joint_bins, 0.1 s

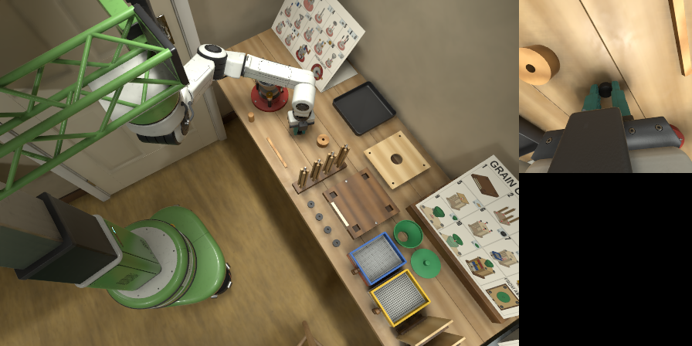R joints -47 63 104 87 -63 -77 71, 772 -39 17, 0 0 -100, -89 46 0, 23. Torso joints 510. Base. Camera 295 -491 1203, 19 32 -93, 80 -60 -4

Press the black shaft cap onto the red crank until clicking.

128 133 126 134 124 124 125 0 128 128 128 128
